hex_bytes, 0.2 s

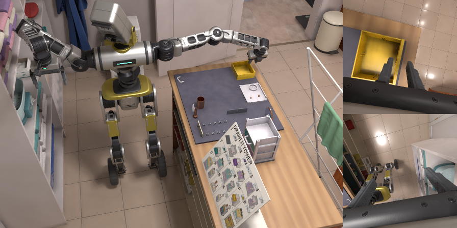R -536 1090 1213, 0 100 0, -98 0 -19, 110. L 493 1449 1809, -8 91 41, 98 0 20, 30. Base. Camera 1547, -1 73 69, 100 1 0

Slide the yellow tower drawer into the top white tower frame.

8008008008008008000007B980289A800800800BAC800800800
